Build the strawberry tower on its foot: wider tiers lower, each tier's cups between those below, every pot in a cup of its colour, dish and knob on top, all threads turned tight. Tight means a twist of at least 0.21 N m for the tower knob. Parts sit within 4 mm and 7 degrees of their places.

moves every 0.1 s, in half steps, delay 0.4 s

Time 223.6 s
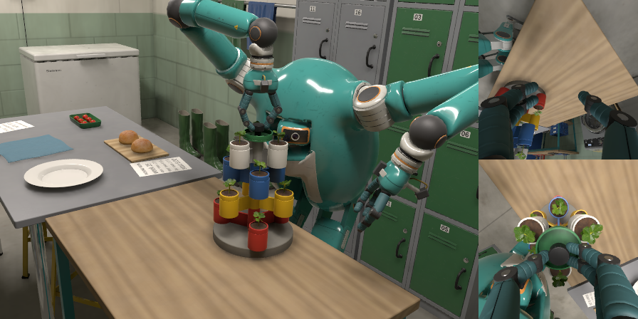C521 R515586543500600500400500496023t500479645i512519646m488519646e461518593 L573620481457590510476500403061t500540646i512461647m488461647e656544517

hold
hold
hold
hold
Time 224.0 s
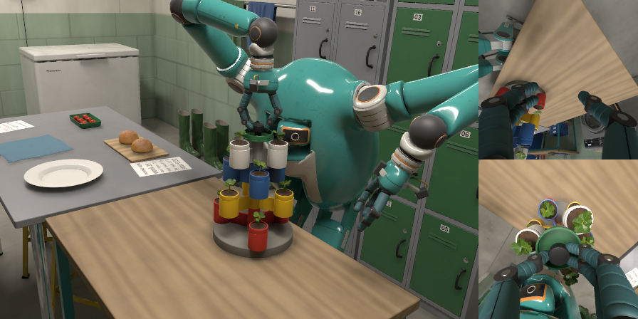C521 R515586543500600500403500523023t500479645i512519646m488519646e462516594 L573619481457590510476500403061t500540646i512461647m488461647e656544517

hold
Rt500506498i500495499m500496499
Rt500499500i500499500m500499500
Rt500498500i500501500m500502500
R500498500500494500500t500498500i500503500m500503500
R500498500500458500500t500497500i500504500m500504500
R499500502500418500500
R497500501500398500500e480530484
R497500501500396500500i500501500m500502500
R500500500500396500500
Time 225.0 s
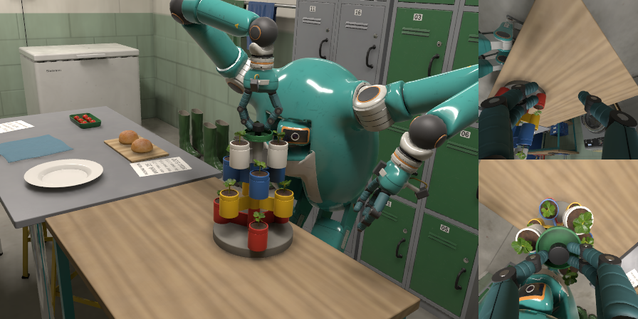C521 R515586543500600500401500517028t500477645i512522647m488521646e462516594 L573619481457590510476500403061t500540646i512461647m488461647e656544517

R500502500500396500500i500501500e484530486
R498502499500396500500
R498500499500396500500
R498500499500398500500
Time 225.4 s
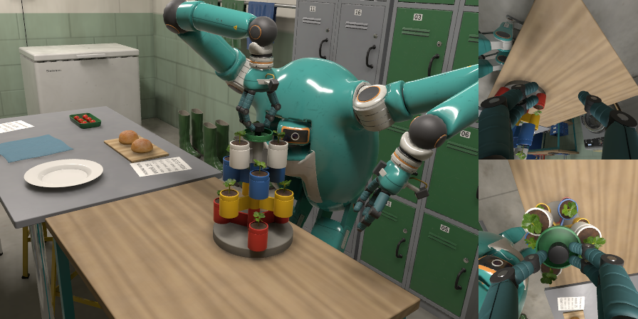C521 R514586543500600500416500445033t500474645i512524647m488524647e458522591 L573619481457590510476500403061t500540646i512461647m488461647e656544517

R500500500500398500500e492526487
R501500498500396500500
R501500498500396500500
R499500497500396500500
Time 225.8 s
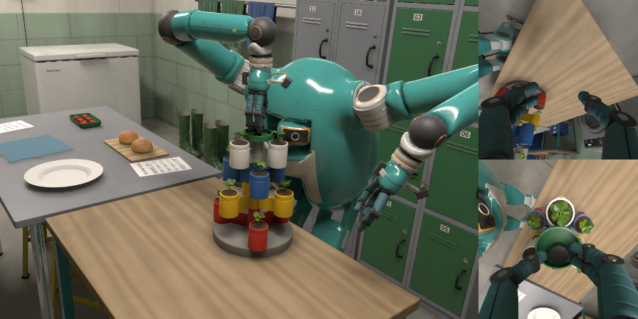C521 R514586543500600500480500402033t500474645i512525647m488525647e455530587 L573619481457590510476500403061t500540646i512461647m488461647e656544517

R500500500500396500500e497526486
R500500500500396500500
R501500498500396500500
R501502498500396500500e500520489
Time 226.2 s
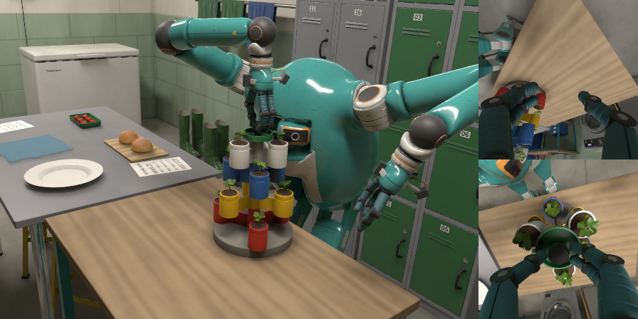C521 R514586542500600500555500416033t500474645i512525647m488525647e453536583 L573619481457590510476500403061t500540646i512461647m488461647e656544517

R501500498500396500500e503498499
R503500499500396500500
R502500501498396499500e499498502
R502500501498396499500
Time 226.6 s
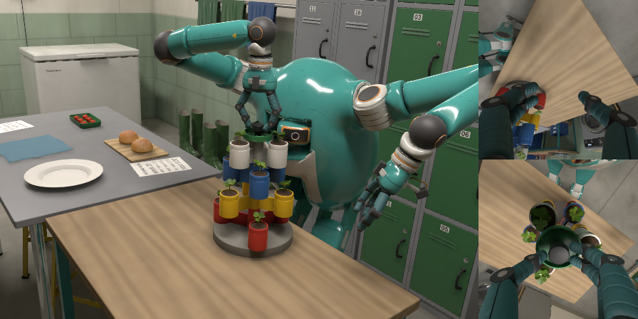C521 R514586542500600500598500480033t500474645i512525647m488525647e452543580 L573619481457590510476500403061t500540646i512461647m488461647e656544517

R502498501500396500500e499498502
R503502499500396500500e503498499
R501498498498398499500e502496501
R502500501500396500500e503498499
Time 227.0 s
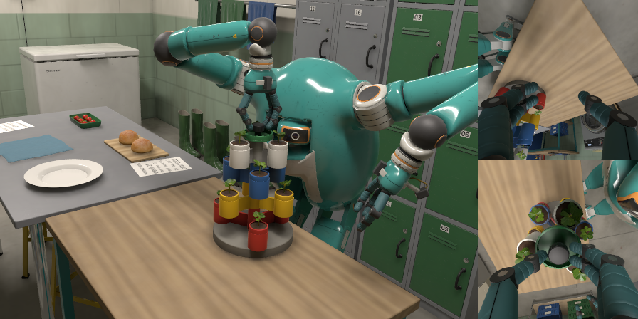C521 R515586542500600500578500563033t500474645i512525647m488525647e452544579 L573619481457590510476500403061t500540646i512461647m488461647e656544517

R501502503500396500500e500500500
R501500503500396500500e500500500
R500498500498404499500e498504499
R500500500500440500500
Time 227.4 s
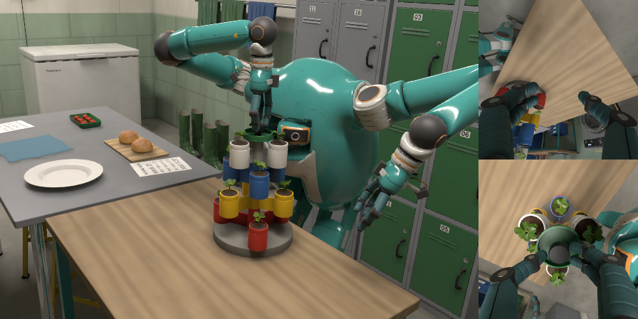C521 R515586542500600500521500598033t500474645i512525647m488525647e453544579 L573619481457590510476500403061t500540646i512461647m488461647e656544517

R500502500500478500500
hold
hold
Rt500504500i500495500m500496500
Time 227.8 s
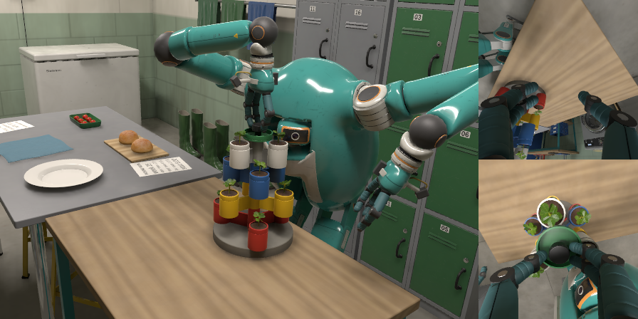C521 R515586542500600500451500587033t500474645i512525647m488525647e453544579 L573619481457590510476500403061t500540646i512461647m488461647e656544517

Rt500505500i500494500m500495500
Rt500505500i500494500m500495500
Rt500505500i500499499m500495500
Rt500499500m500495500
R500500500500508500500t500503499i500495499m500498499
